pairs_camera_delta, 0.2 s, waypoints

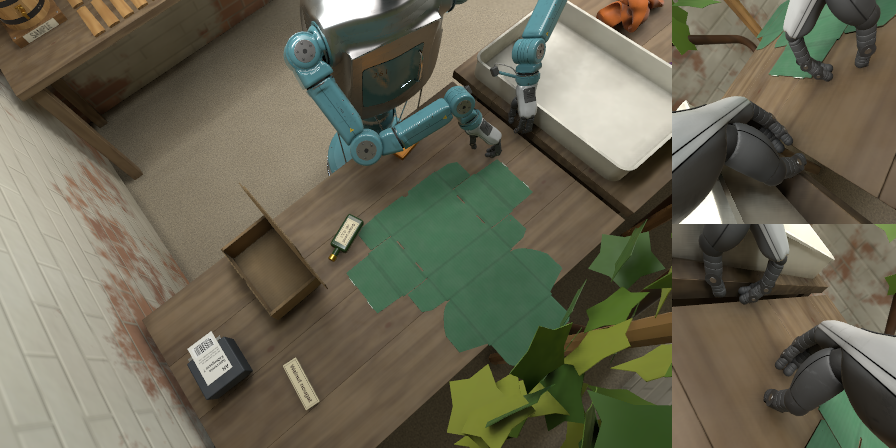R 455 -235 1255, 10 35 93, 88 41 -25, 30, tips 15 24 124, 21 69 125, 5 70 125. L 568 -318 1272, 10 35 93, -22 -91 36, 20, tips 24 -34 122, 21 -69 126, 4 -69 125. Base. Camera 1927, -11 -36 -93

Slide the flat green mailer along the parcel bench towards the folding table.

R: position x=+5 y=-9 z=-2 rotation rx=+0.3 ry=-1.1 rz=-0.2 grip=+1 thumb thumb_x=+0 thumb_y=+0 thumb_z=+0 index index_x=+1 index_y=+1 index_z=+1 middle middle_x=+0 middle_y=+0 middle_z=+0 | L: position x=+16 y=-18 z=+2 rotation rx=+0.7 ry=+0.3 rz=-0.3 grip=+18 thumb thumb_x=-18 thumb_y=+19 thumb_z=+2 index index_x=+0 index_y=+1 index_z=+0 middle middle_x=+0 middle_y=+0 middle_z=+0 | base forward=+0 left=+0 turn_left=+0.0
